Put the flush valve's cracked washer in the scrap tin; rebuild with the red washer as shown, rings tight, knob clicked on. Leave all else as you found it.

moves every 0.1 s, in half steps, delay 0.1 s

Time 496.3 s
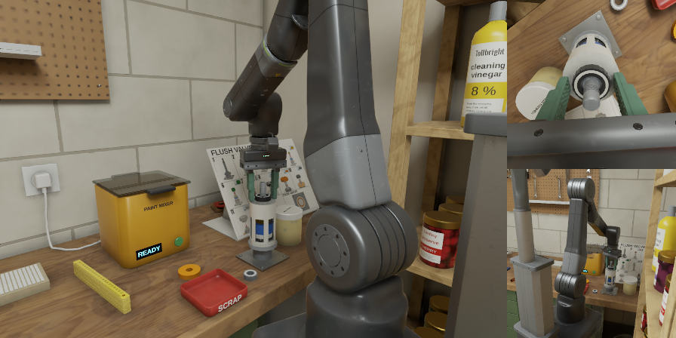C512 R506564443500600500404500471051e528446375

R500500498500608500500
R500500498500620500500
R500500498500622500500
R502498498500622500500
R500498500500620500500
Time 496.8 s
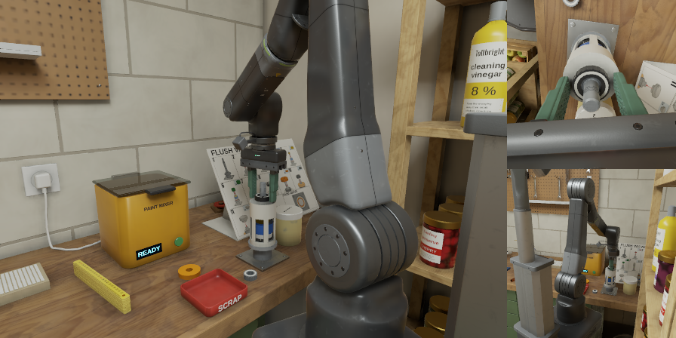C512 R506564443500600500432500574051e528446375

R500500500500620500500
R500500498500622500500
R502500498500622500500
R502498500500622500500
R500500500498622500500
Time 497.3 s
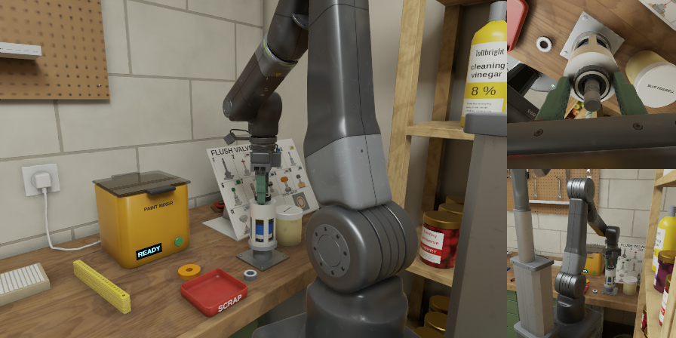C512 R506564443500600501537499593051e528446375

R500500498498620500500
R500500498500620500500
R502498498500622500500
R502498500500622500500
R500500500500620500500
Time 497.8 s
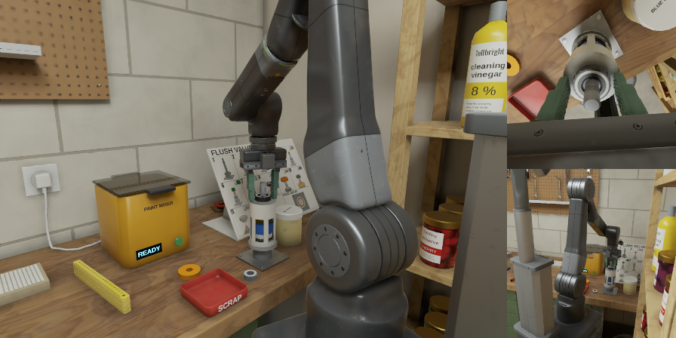C512 R506564443500600500598500518051e528446375

R500500498500620500500
R500500498500622500500
R500498500500622500500
R500500500500622500500
R502500498500620500500
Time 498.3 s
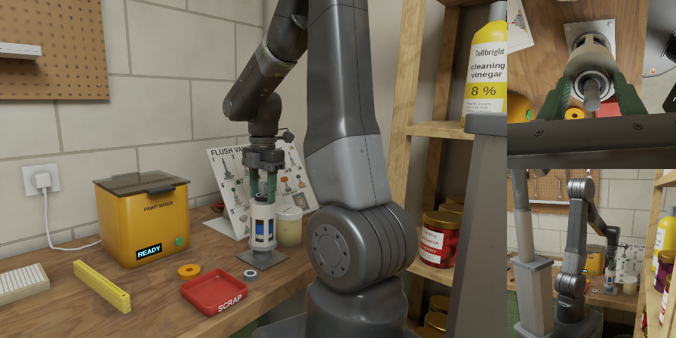C512 R506564443500600500550500413051e528446375

R502500498500620500500
R500498500502622500500
R500498500502622500500
R500500498500620500500
R502500498500594500500
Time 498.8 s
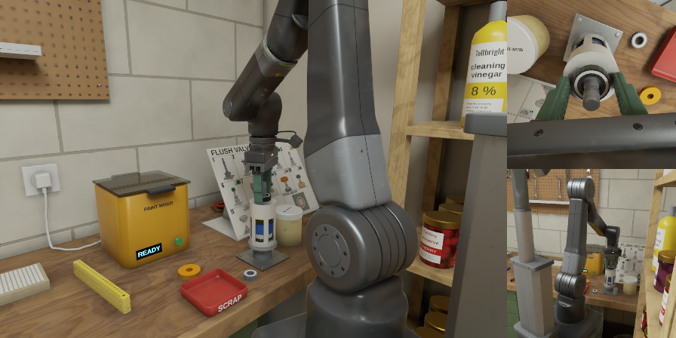C512 R506564443500600500444500417051e528446375

R500500500500548500500
hold
hold
R502498498
R502498498500500500481
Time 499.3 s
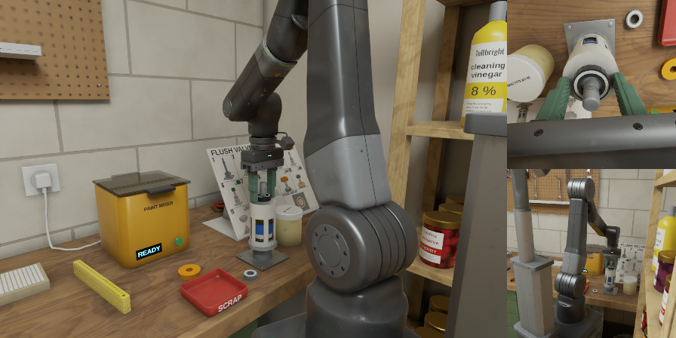C512 R506564443500600500428500431051e528446375

hold
hold
hold
hold
hold
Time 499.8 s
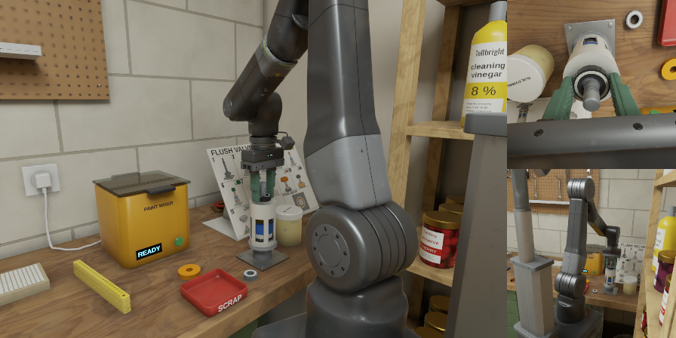C512 R506564443500600500428500431040e528446375

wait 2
R500500498500472500500
R500500498500424500500
R500500498500392500500
R500500498500382500500
R500500498500378500500
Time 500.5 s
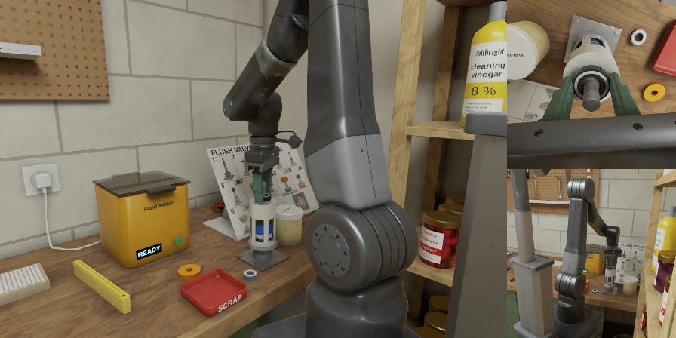C512 R506563443500600500477500403040e528446375

R500500498500378500500
R500500498500378500500
R500500498500378500500
R500500498500380500500
R500500498500380500500
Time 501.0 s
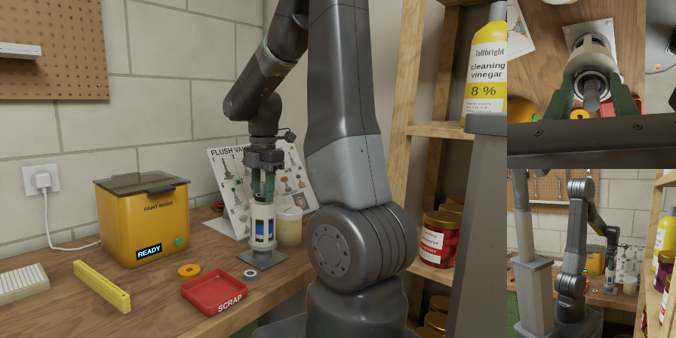C512 R506563443500600500571500429040e528446375

R500500498500378500500
R500500498500378500500
R500500498500378500500
R500500498500378500500
R500500498500378500500
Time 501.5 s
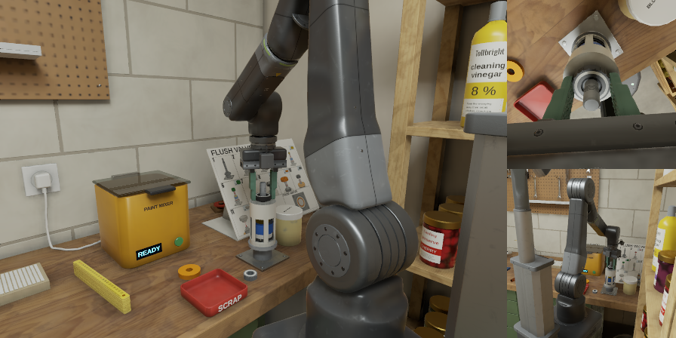C512 R506563443500600500595500533040e528446375

R500500498500380500500
R500500498500380500500
R500500498500378500500
R500500498500378500500
R500500498500378500500
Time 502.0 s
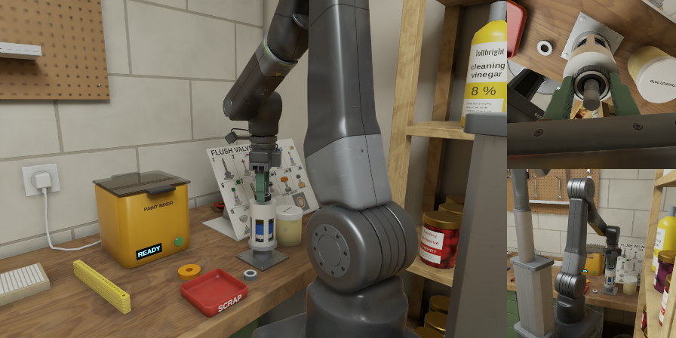C512 R506563443500600500500500600040e528446375

R500500498500378500500
R500500498500378500500
R500500498500380500500
R500500498500380500500
R500500498500378500500
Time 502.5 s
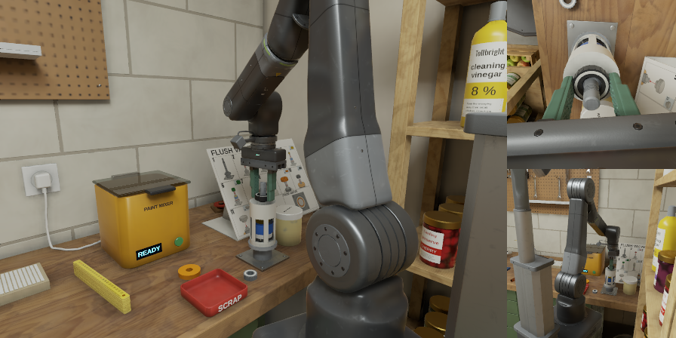C512 R506563443500600500410500544040e528446375

R500500498500378500500
R500500498500406500500
R500500498500452500500
hold
hold
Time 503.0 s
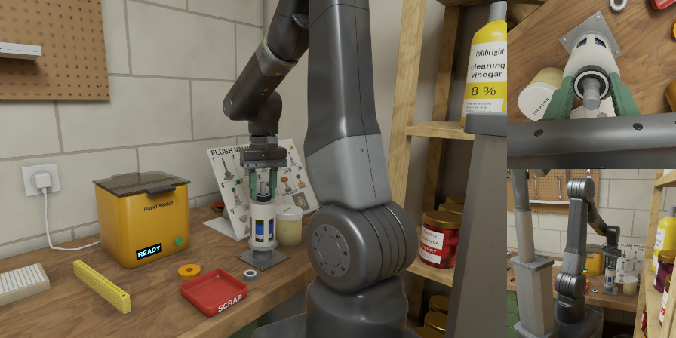C512 R506563443500600500405500470040e528446375

hold
R500500498500500500511
hold
hold
hold
R500500500500526500500
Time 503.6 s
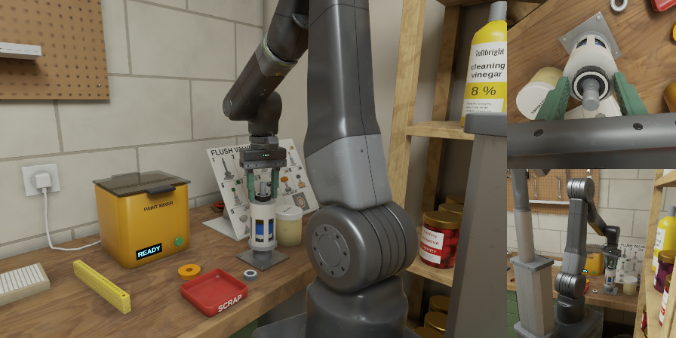C512 R506563443500600500405500469051e528446375

R502498500500568500500
R502498500500598500500
R500498500500608500500
R500500500500610500500
R500500498500612500500
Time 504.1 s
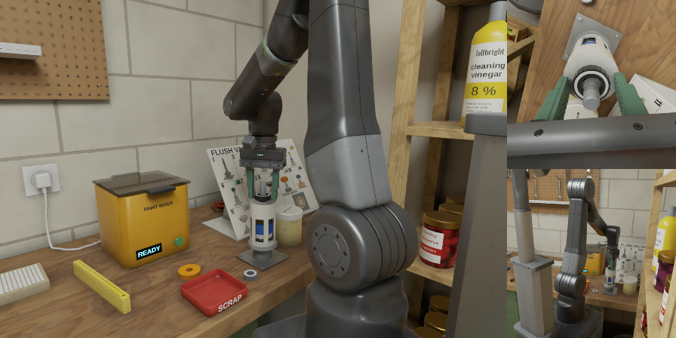C512 R506563443500600500413500549051e528446375

R502500498500612500500
R502498498500610500500
R500498500500610500500
R500498500500610500500
R500500500500586500500
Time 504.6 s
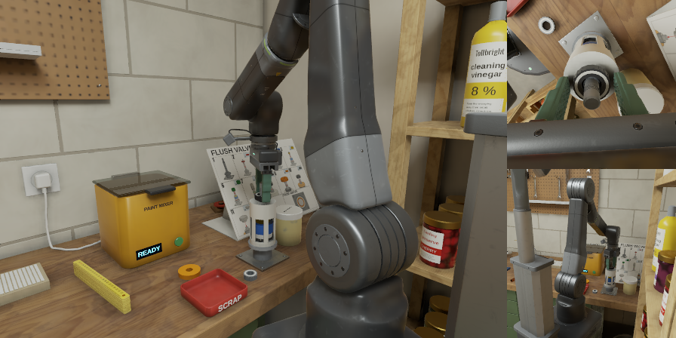C512 R506563443499600500487500599051e528445375

R502500498500542500500
hold
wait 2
R500500500500500500480
hold
hold
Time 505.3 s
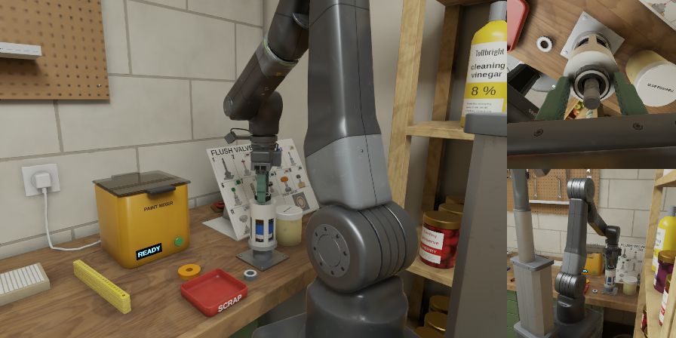C512 R506563443500600500516500599051e528445375

R500498498
hold
hold
R500498498500476500500
R500498498500432500500
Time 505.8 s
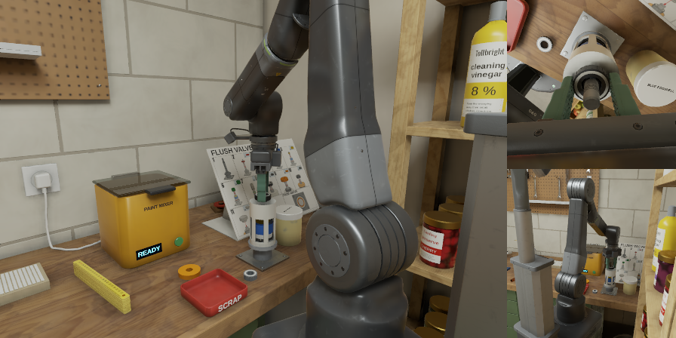C512 R506563443500600500516500599041e528446375

R500498498500402500500
R500496498500392500500
R500496498500390500500
R500496498500388500500
R500496498500388500500
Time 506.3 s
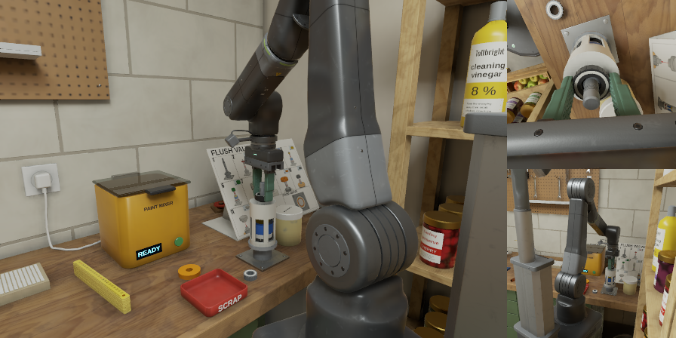C512 R506563443500600500438500578041e528446375

R500494498500390500500
R500494498500390500500
R502496498500390500500
R502500500500414500500
R500500500500458500500
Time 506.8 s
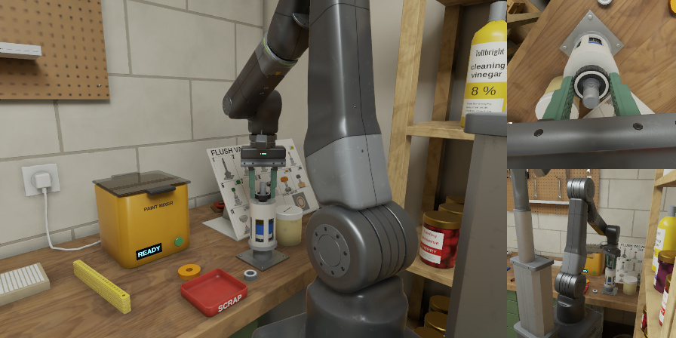C512 R506562443500600500402500479041e528445375

hold
hold
hold
R502480498
R500460498
R500442498
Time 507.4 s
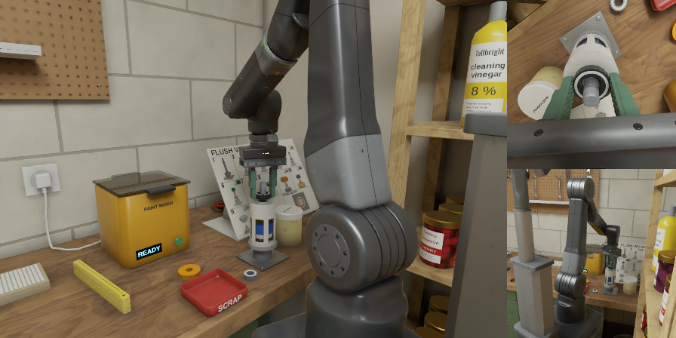C512 R506561443500600500405500469041e529445374

R502436502500502500500
R517446518500516500500
R533466538500536500500
R553494565500562500500
R570520587500580500500
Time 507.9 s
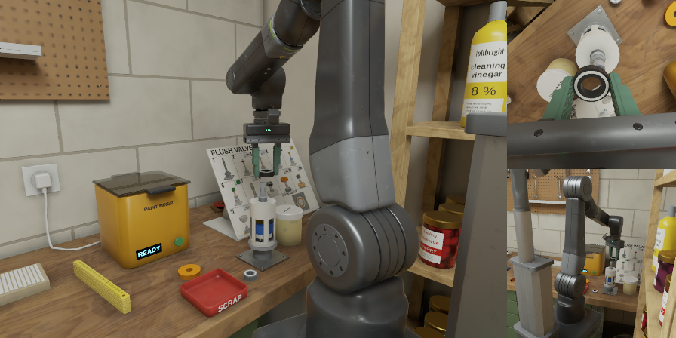C512 R511547448500600500401500488041e532445372

R578540596500588500500
R577552594502588498500
R577560590502586498500
R572568587502584498500
R570576583502580498500
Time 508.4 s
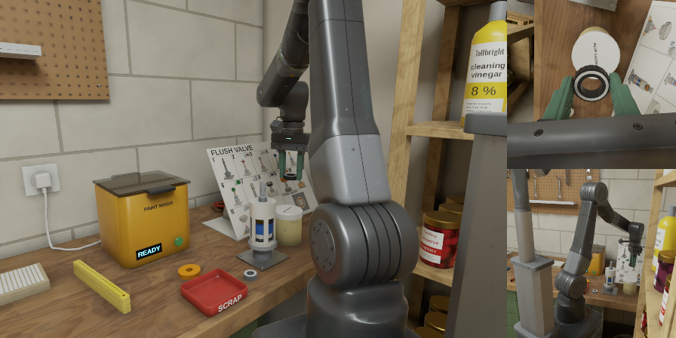C512 R529558471500600499417500556041e531450393

R565584578502574500500
R560594571502568500500
R553602561502560500500
R541610549502548498500
R529612536502536498500
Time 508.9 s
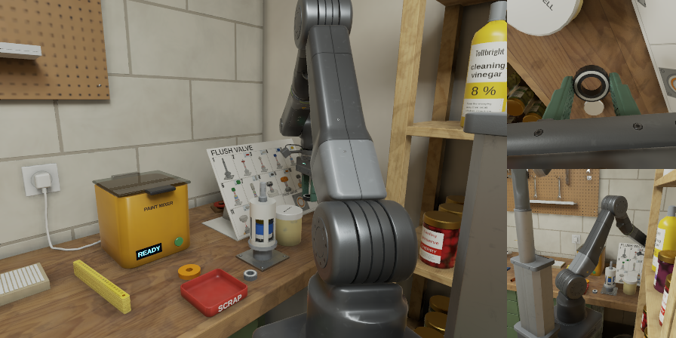C512 R546581491499600499469500595041e535465420

R515594520502522500500
R505570507
R500544498502502500500
R499526496
hold
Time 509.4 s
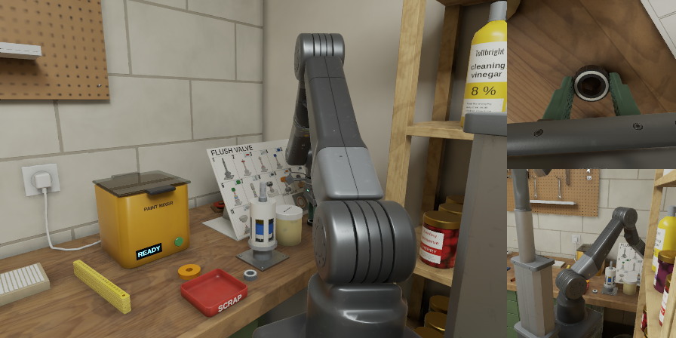C512 R550604497500600500487500599041e537478434

hold
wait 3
R497498496
hold
hold
R498498498
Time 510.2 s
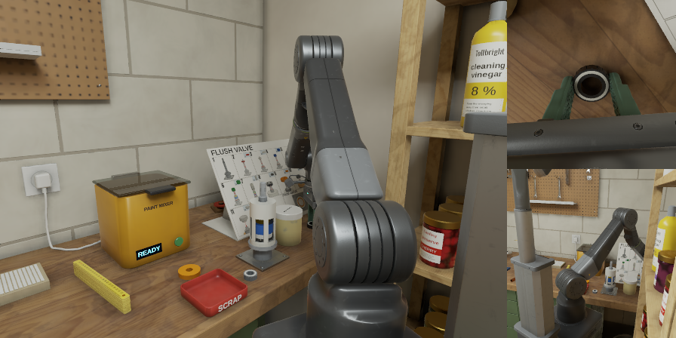C512 R550605497500600500487500599041e536478435

hold
R500498498500500500516
R500498498
hold
hold
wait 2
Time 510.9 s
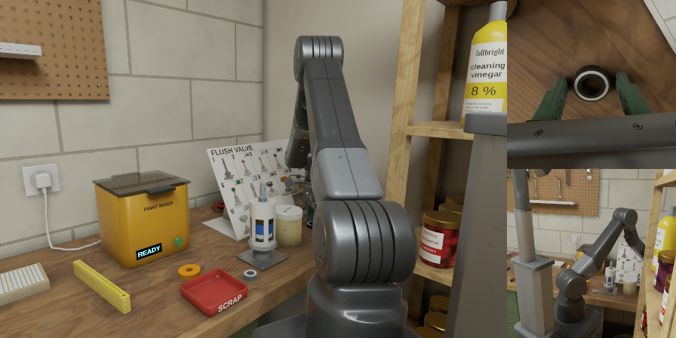C512 R550605497500600500487500599057e536478435

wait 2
R499470496500500500527
R497438494
R490404485500504500500
R478386473500506500500
R466378458500510500500
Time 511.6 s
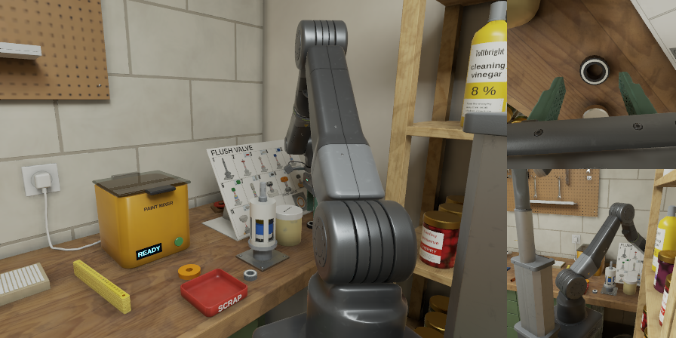C512 R548587494500600500489500599083e536468424

R457384447500512500500
R449396436500516500500
R440404427498518500500
R435412420498518500500
R430422415500520500500
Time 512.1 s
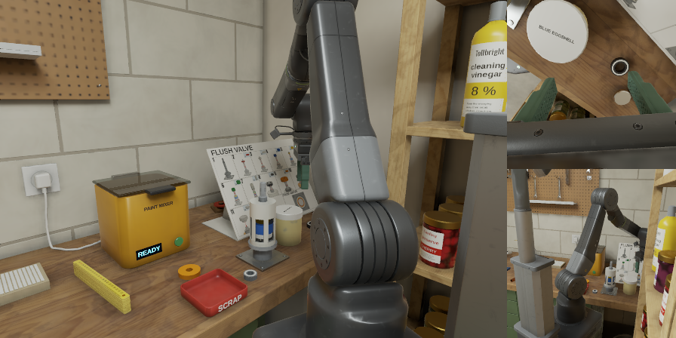C512 R534560477500600500504500600084e532452398

R427434409500522500500
R422446404498524500500
R420468400498524500500
R420494400498524500500
R430534417498520502500
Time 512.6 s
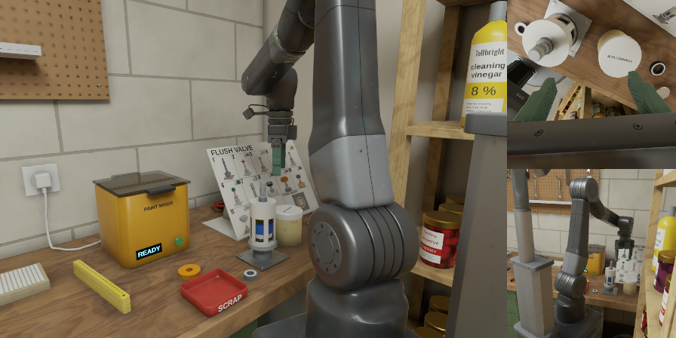C512 R516548454501600501523499597084e531446377

R447570437498516502500
R469586464
R488582484500504500500
R497564496
R500542498
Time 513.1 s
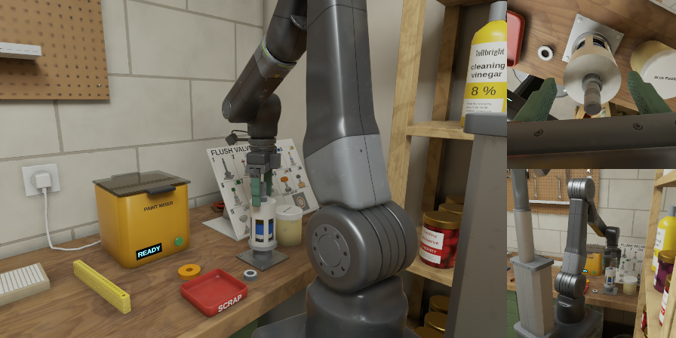C512 R506568443501600500533500594084e526446378

R502520498
R502506498
hold
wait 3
R502500502
hold
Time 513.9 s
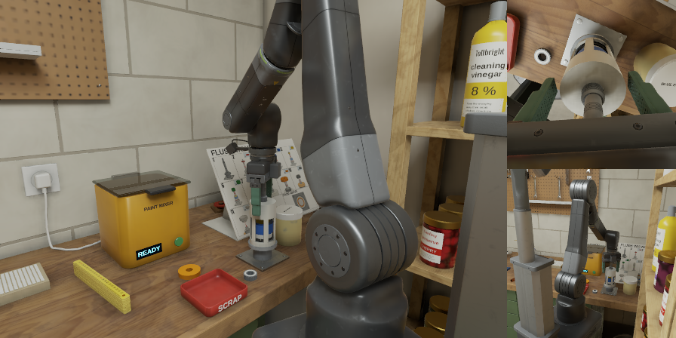C512 R506570443500600500533500595084e525447379

hold
hold
R500498498500500500477
hold
hold
hold
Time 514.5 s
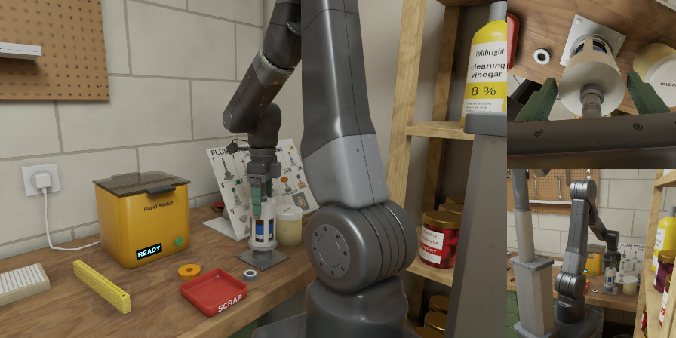C512 R506570443500600500533500595068e525447379

hold
hold
R502482498
R502460498500500500490
R502440498
R500430498
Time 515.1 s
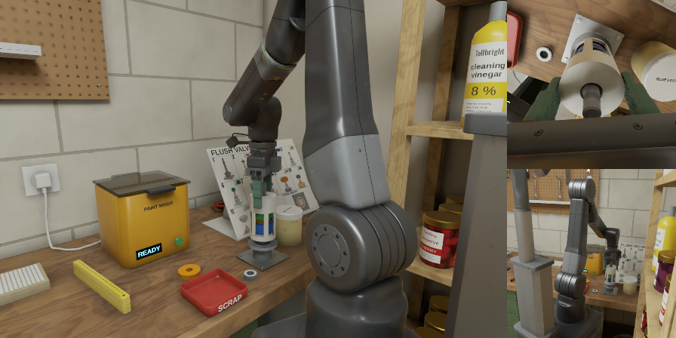C512 R506563443500600500533500595068e528445375

R500424500
R500424500
R502426500
R500426500
R500424498
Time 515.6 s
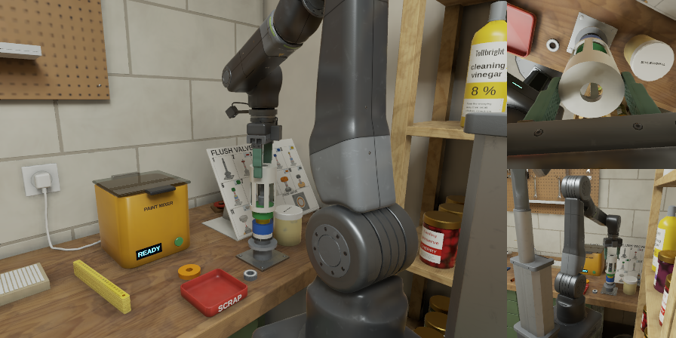C512 R506545443500600500533500595068e533444366

R500424498
R502428500
R509434505500504500500
R535456521500518500500
R564484540500532500500
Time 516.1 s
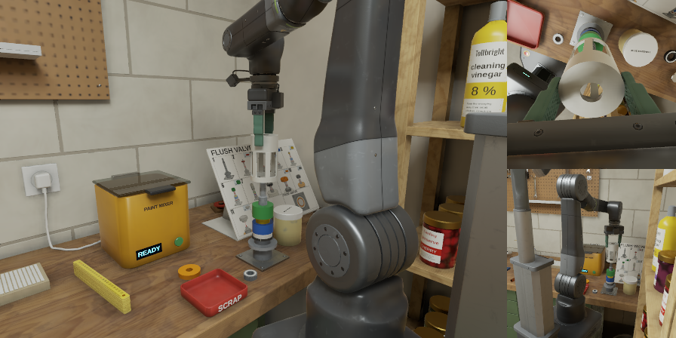C512 R508526444500600500535500594068e537443359

R590518554498544500500
R603542561500550500500
R605560560500552498500
R601570559502550498500
R594580556502548498500
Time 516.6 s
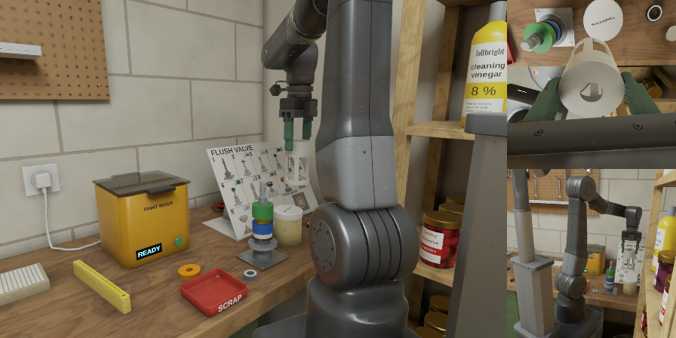C512 R535537460499600499574501568068e536445374

R588590551502544498500
R579600546500540498500
R570608541500536500500
R557616533502530500500
R541620523502522498500
